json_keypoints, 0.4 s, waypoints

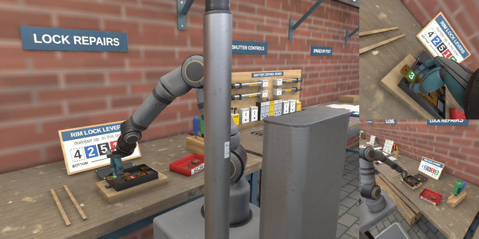R 446 174 968, 1 1 -100, 100 1 1, 24, tips 13 21 104, 20 57 105, 5 57 106. Base. Camera -392 490 1352, 79 -58 -20, -59 -81 -3
{"arm": {"points": [445.6, 173.8, 1088.1, 424.4, 174.2, 967.9, 468.2, 174.7, 968.2], "thumb": [12.8, 20.6, 104.2], "index": [19.7, 57.2, 105.3], "middle": [5.2, 56.8, 105.7]}, "base": [0.0, 0.0, 0.000]}

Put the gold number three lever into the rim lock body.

{"arm": {"points": [462.5, 97.8, 1082.1, 448.8, 98.2, 962.0, 477.6, 98.3, 962.2], "thumb": [13.0, 29.2, 102.3], "index": [19.3, 53.4, 104.5], "middle": [5.1, 51.7, 104.1]}, "base": [0.0, -0.1, 0.000]}
